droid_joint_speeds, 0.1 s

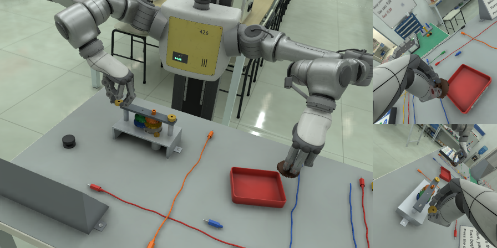R joints 104 62 -82 101 131 -58 -34, 613 -92 142, 1 0 -100, 3 100 0, 17, tips 16 34 134, 25 67 136, 7 67 135, -11 47 60. L joints 67 83 -49 108 78 -70 38, 673 403 128, 0 0 -100, -100 10 0, 9, tips 16 -36 134, 26 -63 136, 7 -61 136, -11 -46 63. Torso joints 494. Camera 1286 244 648, -78 -15 -61, -27 96 11

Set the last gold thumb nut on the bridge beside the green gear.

[-0.01, -0.04, 0.08, 0.04, 0.23, -0.20, -0.45, 0.98, 0.000, 0.000, 0.000, 0.000, 0.000, 0.000, 0.000, 0.000, 0.000, 0.000, 0.000, 0.000, 0.00, 0.00, 0.00, 0.00, 0.00, 0.00, 0.00, 1.00, 0.000, 0.000, 0.000, 0.000, 0.000, 0.000, 0.000, 0.000, 0.000, 0.000, 0.000, 0.000, -0.002]
